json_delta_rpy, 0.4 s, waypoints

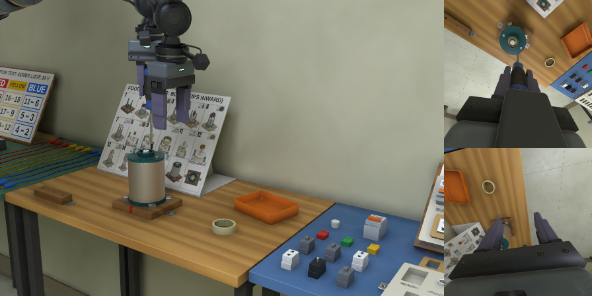R 384 -271 287, 0 4 -100, -93 -37 -1, 62. L 434 -75 317, 0 0 -100, 71 -70 -1, 30. Base. Camera -109 -1184 514, 54 80 -27, 83 -56 1

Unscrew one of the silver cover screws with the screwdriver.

{"right": {"position": {"x": 0.7, "y": -2.1, "z": 1.6}, "rotation": {"roll": -1.8, "pitch": -0.4, "yaw": 0.2}}, "left": {"position": {"x": 12.2, "y": 2.3, "z": -14.2}, "rotation": {"roll": -0.4, "pitch": 0.1, "yaw": -29.5}, "grip": 0.01}, "base": {"forward": 0.0, "left": 0.1, "turn_left": 0.0}}
